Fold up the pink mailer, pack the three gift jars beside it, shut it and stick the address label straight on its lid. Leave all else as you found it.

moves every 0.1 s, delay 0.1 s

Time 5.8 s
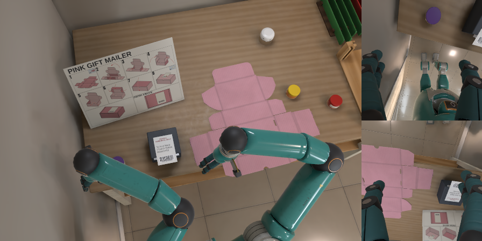C570 R531770312499600500408499462126t500425646i512574647m488574647e602735304 L434776299499600500593501538126t500575645i512426647m488426647e494746267

hold
R500498500 L500498500
R500492499e498501506 L500492500e500495500
R500485499501500500500e496499509 L500484499e499489500
R500479500e496494508 L500478499501500500500e499485500
R501474500e495490506 L500474499e497485501
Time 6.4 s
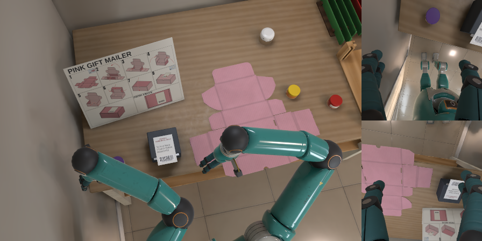C570 R531765312499600500408499462126t500425646i512574647m488574647e601735306 L434771299499600500593501538126t500575645i512426647m488426647e494743267

R500475499e496487504 L500475500e497484501
R500478499500500500500e497486502 L500478500500500500500e498485500
R500480500e499485501 L500479499e498485500
R500480499501500500500e499483500 L500480499501500500500e498485499
R500479499e499482499 L500478500e499483498
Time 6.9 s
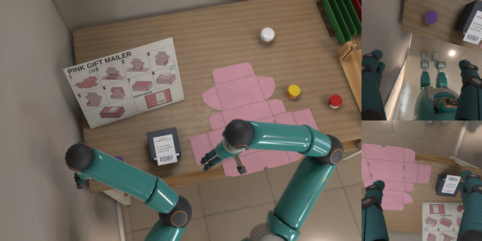C570 R531752311499600501408499462126t500425646i512574647m488574647e599727308 L434758299499600501593500538126t500575645i512426647m488426647e492735267

R500479499e500482498 L500478499e498482497
R500480500e500482497 L500479499e499481496
R500480500e500483497 L500480500e499481496
R500481500e500483496 L500482500e498482494
R500485500e501486496 L500485500e499484494
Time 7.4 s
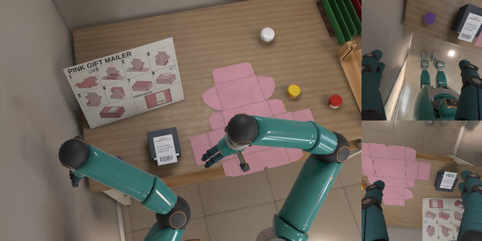C570 R531740311499600501408499462126t500425646i512574647m488574647e598717307 L434746298499600502593500538126t500575645i512426647m488426647e491724265

R500484500e499486496 L500484500e498483494
R500484501e498487496 L500484501e498483493
R499490501e498492497 L499491502499500500500e496487494
R498496503499500500500e498495496 L499498502e496489493
R499502503498500500500e499500499 L499504503499500499500e498497496
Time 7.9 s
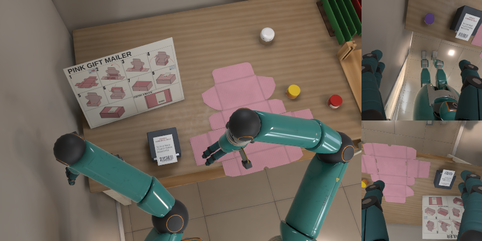C570 R531733311499600501408499462126t500425646i512574647m488574647e598710305 L434739299499600501593501538126t500575645i512426647m488426647e489715262

hold
R500504501
L500493499
R500497498501500500500
R500498499
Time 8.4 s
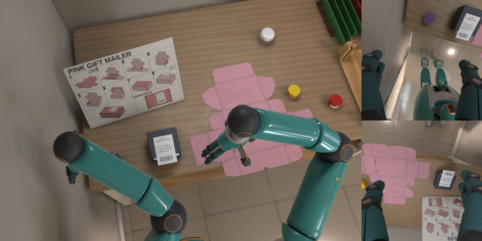C570 R531734312499600499408499462126t500425646i512574647m488574647e597711305 L434740299500600500593500538126t500575645i512426647m488426647e488715262

B499497500
B497493499
B495488499
B494484499
B492480499
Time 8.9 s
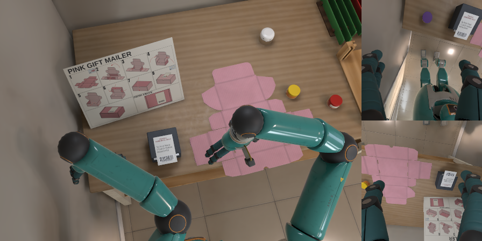C570 R535734312499600500407499462126t500425646i512574647m488574647e600710305 L438740299500600500593500537126t500575645i512426647m488426647e492715262

B491477498
B490474498
L501499500 B489471497
B487469497
B486467497
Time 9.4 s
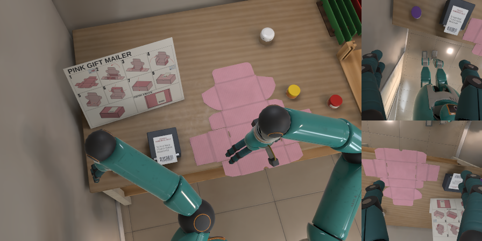C570 R551734312499600500407499463126t500425646i512574647m488574647e615710305 L454740300500600500593500537126t500575645i512426647m488426647e506715262

B486464497
B486463497
B485462497
B485463497
B485463497
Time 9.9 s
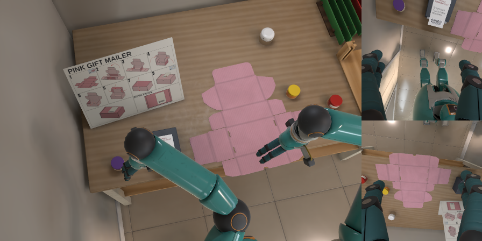C570 R574734312499600500407499464126t500425646i512574647m488574647e637710304 L477740302500600500593500536126t500575645i512426647m488426647e528715263

B485463497
R500500500 B486464497
B486465497
B487467498
B488470498
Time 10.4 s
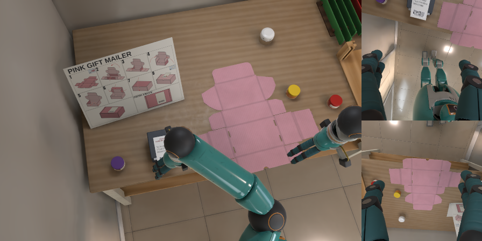C570 R596734312499600500406499465126t500425646i512574647m488574647e660710302 L499740302500600500594500534126t500575645i512426647m488426647e550715263

B489473498
B490476498
B492479498
B493483498
B495487499
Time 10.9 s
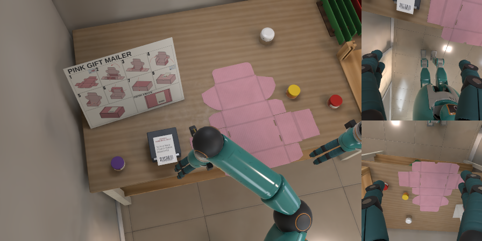C570 R612734311499600500406499466126t500425646i512574647m488574647e676710301 L514740302500600500594500534126t500575645i512426647m488426647e566715263

B496491500
B498495500
hold
hold
hold
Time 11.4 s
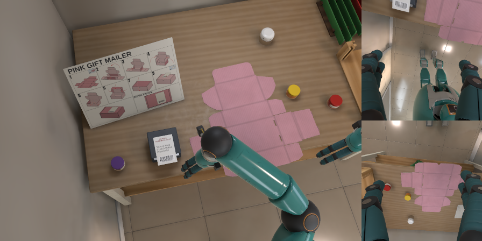C570 R616734311499600500406499466126t500425646i512574647m488574647e681710301 L518740302500600500594500534126t500575645i512426647m488426647e571715262

Lt500504498i500496498m500496498
Lt500513492i500487493m500487493
Lt500521485i500478487m500478487
Lt500523482i500476484m500476484
Li500482487m500482487
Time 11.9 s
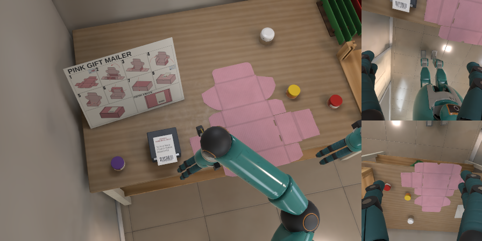C570 R615734311499600500406499466126t500425646i512574647m488574647e681710301 L518740302500600500594500534126t500590636i512411639m488411639e571715262

hold
hold
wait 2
Rt500496498i500504498m500504498
Rt500487492i500514493m500514493
Rt500479486i500523487m500523487
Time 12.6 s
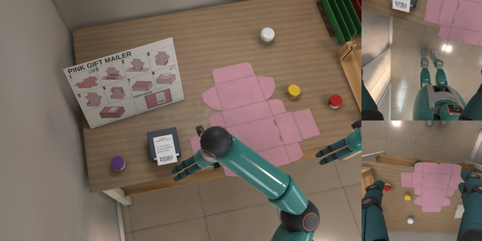C570 R615734311499600500406499466126t500423645i512575646m488575646e681710301 L518740302500600500594500534126t500602626i512398629m488398629e571715262

Rt500477483i500524484m500524484
Rt500483486i500517487m500517487
Rt500491491
Rt500497497
Rt500499499
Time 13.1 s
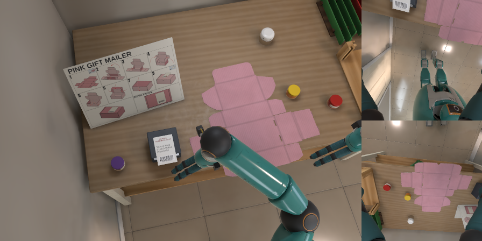C570 R615734311499600500406499466126t500399627i512601630m488601630e681710301 L518740302500600500594500534126t500602626i512398629m488398629e571715262

Rt500503503i500496503m500496503 L498501502501500501500t500497503i500504503m500504503
Rt500512510i500487508m500487508 L485509515505501506500t500488510i500513508m500513508e500496499
Rt500512510i500487508m500487508 L470518531510502512500t500488510i500513508m500513508e498489498
Rt500513510i500488507m500488507 L462522539513502515500t500487510i500512508m500512508e496495500
Rt500513509i500490507m500490507 L460521540515502516500t500489508i500510507m500510507e494508505
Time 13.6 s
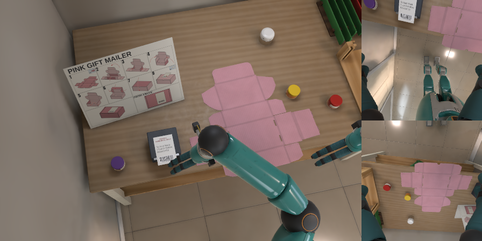C570 R615734311499600500406499466126t500406633i512592636m488592636e681710301 L511744309491599508594506533126t500594633i512408635m488408635e570713262

Rt500512508i500488508m500488508 L458520540516501517500t500489507i500513508m500513508e493518508
Rt500512507i500489507m500489507 L456516539516500517500t500490507i500513508m500513508e491521509
Rt500502501i500498501m500498501 L455510538517500518500t500490506i500513506m500513506e491521508
Rt500509504i500493503m500493503 L453508537518499520500t500491504i500511503m500511503e491523508
Rt500501501i500496502m500496502 L451503534520498521500t500491502i500511501m500511501e491525507
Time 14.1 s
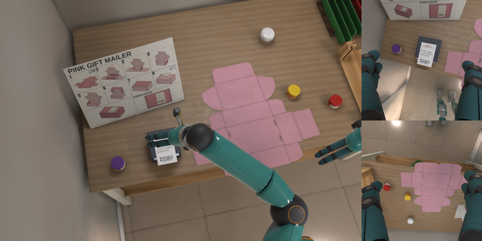C570 R615734311499600500406499466126t500422644i512578644m488578644e681710301 L488753332464586535591524535126t500578644i512424645m488424645e565720266

Ri500496502m500496502 L451499530521497521500t500493500i500512500m500512500e489526506
Rt500501501i500497502m500497502 L452493525521496522500t500495500i500512500m500512500e489525505
Rt500501501i500500501m500500501 L454490519521495522500t500493500i500512500m500512500
L457486512520495522500t500491500i500512500m500512500
L460480506520494522500t500491500i500512500m500512500
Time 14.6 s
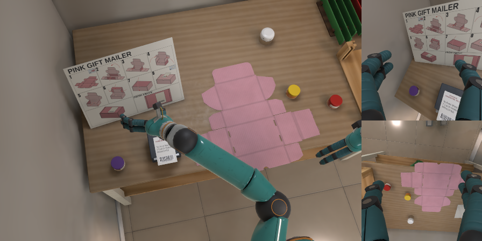C570 R615734311499600500406499466126t500425646i512574647m488574647e681710301 L462751348435549558576539552107t500567646i512443647m488443647e558733270

L464476499520494522500t500491499i500512500m500512500
L468474492520494523500t500492499i500512500m500512500
L473471486520494524500t500491500i500512500m500512500
L479469483519494523500t500491500i500512500m500512500
L487466480519495524500t500490500i500512500m500512500
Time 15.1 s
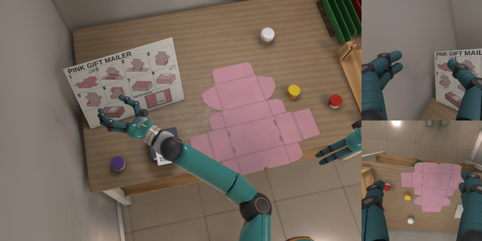C570 R615734311499600500406499466126t500425646i512575647m488575647e681710301 L443736347419497559553541575076t500553645i512460647m488460647e550752270

L494464477518496524500t500490500i500510500m500510500
L502465475517497525500t500490500i500505500m500505500
R498500502 L509463473517499526500t500488500i500504500m500504500
R482500513505503505500e497491498 L518465474516501526500t500488500
R463500526511506510500e490484498 L527466476514503527500t500495500i500501500m500501500
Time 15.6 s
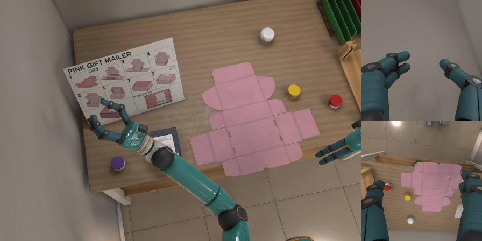C570 R615734311499600500406499466126t500425646i512575647m488575647e681710301 L441716334428446543531530590049t500538646i512472647m488472647e536775264

R455498534514507512500e484490503 L537468479512505527500t500495499i500506499m500506499
R454497538514507513500e480498507 L545473484510507527500t500497500i500501500m500501500e481522484
R456496540514507514500 L553480490507509526500t500494499i500504499m500504499
R459493538514507514500 L555483493505511524500t500488497i500507498m500507498
R473495524510504509500 L537491497502508516500t500498500i500498500m500498500
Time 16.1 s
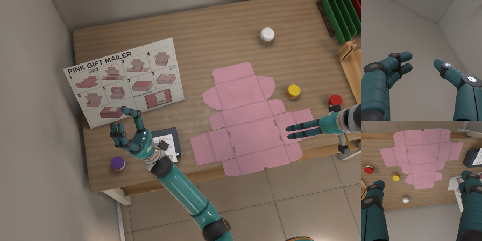C570 R593732330480595524404486476126t500425646i512574647m488574647e672706304 L462700323466412533529523593036t500529645i512476646m488476646e525788255

R490498509 L513497499
Lt500505502
R500501501
R498500502501501501500 L503500501500500501500
R484497516505503506500 L523500501499504508500
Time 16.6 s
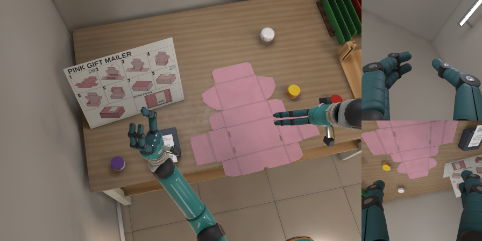C570 R586731337474591533404481478126t500425646i512574647m488574647e668707305 L472697322481407533532526591035t500527645i512475646m488475646e521791252

R468494532510505511500 L546500502498509515500
R461494542512506514500e481505506 L557505504496512518500
R462493545513507516500 L558510506494512517500
R465495547512508518500 L558516507493512516500e487511483
R468502549510509520500 L557522508491512516500e487511484
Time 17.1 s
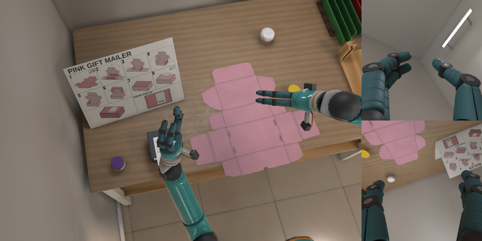C570 R570728354462578550408466483126t500425646i512574647m488574647e661709308 L495699323508408538538538584036t500527646i512474646m488474646e516796245

R477513550505511523500 L554527508490511515500e485510482
R487524548500512525500 L551532507489510514500e482509481
R500532541494512525500 L548535505488509513500e481507480
R510540533489512524500 L546539504487508513500e481506479
R518542526486511522500 L543542502486507512500e480504479
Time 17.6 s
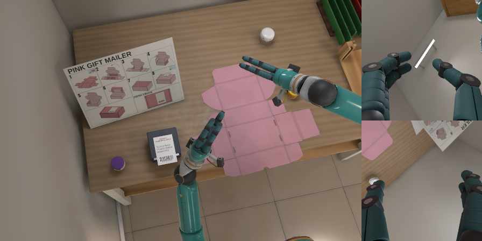C570 R561737380447557563427432499126t500425646i512574647m488574647e657724312 L525715327539422549540562567036t500527646i512474646m488474646e508801236

R523544521483511520500 L540545501486506512500e479502479
R527543516482511519500 L536548499486506512500e478500480
R529542512482511519500 L533550497485505511500e477498481
R531542509481511518500 L529553495485503510500
R533540508481511518500 L525554492485503510500
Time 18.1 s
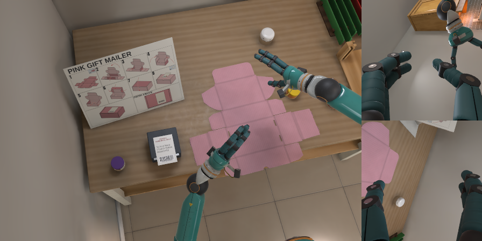C570 R573760390438553558460415535126t500425646i512574647m488574647e668740311 L547740326560448560530585544036t500527646i512474646m488474646e497803224

R534537506481511517500 L520554489485502510500
R535538504480511517500 L516556486485501511500
R536534502481511517500 L513556484486500511500
R538533501481511517500 L510557482485499510500
R538531499480511517500 L505556479485498510500
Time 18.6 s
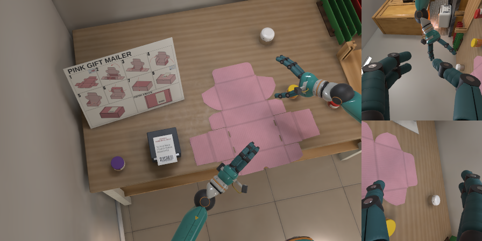C570 R592780393433552553499428569126t500425646i512574647m488574647e681754305 L558771320569478569513597518036t500527646i512474646m488474646e483797214

R539530499481511516500 L499554477486498510500
R540528498481511517500e520516484 L495553474487497510500
R541527497481511517500 L492551471487496510500
R543523497481512517500 L489549469487495510500
R542522497482511516500 L487547469488495510500e484471497
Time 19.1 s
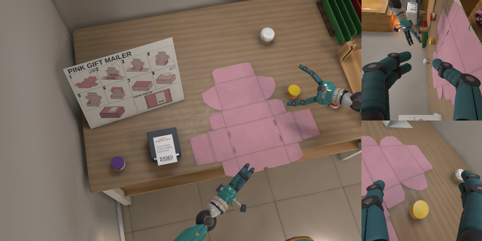C570 R614796391427547550535462586126t500425646i512574647m488574647e692763296 L557802307566509575494600493036t500527646i512474646m488474646e469783207

R526514498489507511500 L491530480493497506500e491482499
R508505499 L496510493497499502500e497493501
hold
R500499500500500500500
R500499500
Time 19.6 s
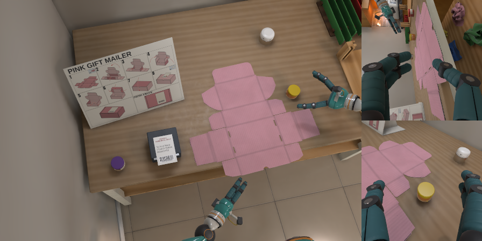C570 R626802390425544550549484586126t500425646i512574647m488574647e696768291 L553815298560524576485597481036t500527646i512474646m488474646e464775206

L501500500
hold
hold
L501500501
hold
hold
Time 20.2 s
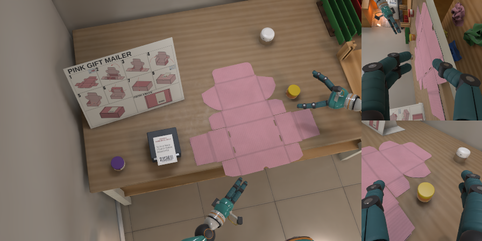C570 R626802390425544550549484586126t500425646i512574647m488574647e696768291 L553815298560524576485597481036t500527646i512474646m488474646e465775207

hold
hold
Re496510498
Re493517496
Re492519496
Re491519497
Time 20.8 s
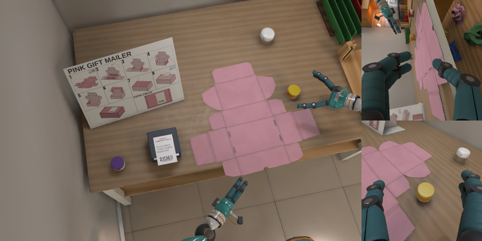C570 R626802390425544550549484586126t500425646i512574647m488574647e694772291 L553815298560524576485597481036t500527646i512474646m488474646e465775207

Re489519497
Re488518497
R500499501e488516498
Re493510499
hold
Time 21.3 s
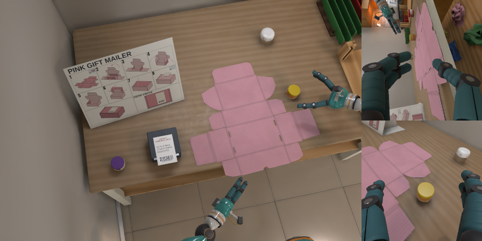C570 R626802390425544550549485586126t500425646i512574647m488574647e688782289 L553815298560524576485597481036t500527646i512474646m488474646e465775207

hold
hold
hold
L506515507
L512530514
L514535517
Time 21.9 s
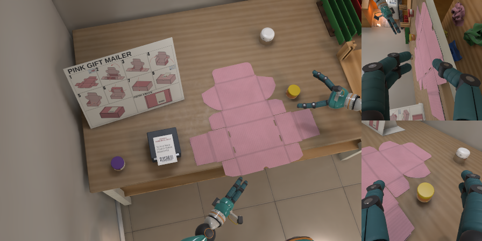C570 R626802390425544550549484586126t500425646i512574647m488574647e688782289 L555820300561524576485597481036t500527646i512474646m488474646e468782208

L513531517
L513522517
L514514518
L514506519
L513504517
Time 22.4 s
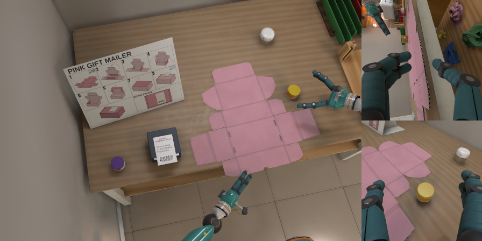C570 R626802390425544550549484586126t500425646i512574647m488574647e688782289 L562831309561524576485597481036t500527646i512474646m488474646e478793212

L507502510500499500500
hold
R500500499
hold
hold
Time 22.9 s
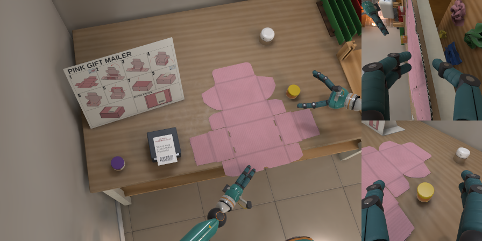C570 R626802390425544550549484586126t500425646i512574647m488574647e688782289 L566833313560524576485597481036t500527646i512474646m488474646e481794217

hold
hold
L499500500
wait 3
Lt500495500i500504500m500504500
hold
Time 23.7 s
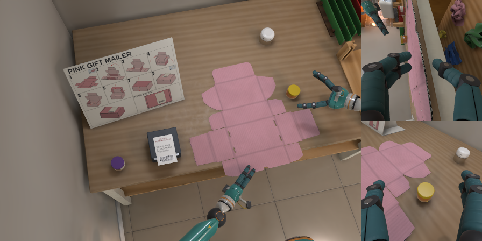C570 R626802390425544550549484586126t500425646i512574647m488574647e688783289 L565832313560524576485597481036t500527646i512474646m488474646e481794217

Lt500495500i500504500m500504500
Lt500495500i500504500m500504500
Lt500495500i500504500m500504500
Lt500495500i500504500m500504500
Lt500495500i500504500m500504500
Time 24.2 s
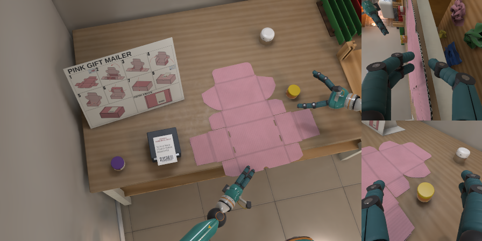C570 R626802390425544550549484586126t500425646i512574647m488574647e688783289 L565833313560524576485597481022t500519646i512480646m488480646e481794217

Lt500495500i500504500m500504500
Lt500495500i500504500m500504500
Lt500495500i500504500m500504500
Lt500495500i500504500m500504500
Lt500495500i500504500m500504500
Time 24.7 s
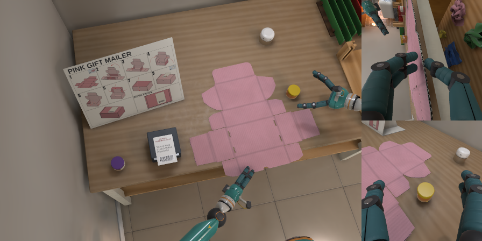C570 R626802390425544550549484586126t500425646i512574647m488574647e688783289 L565833313560524576485597481009t500512646i512486646m488486646e481794217

Lt500495500i500504500m500504500
Lt500495500i500504500m500504500
Lt500499500i500505500m500505500
Lt500498499i500501500m500501500
Lt500489495i500507497m500506497
Lt500480489i500512494m500512494
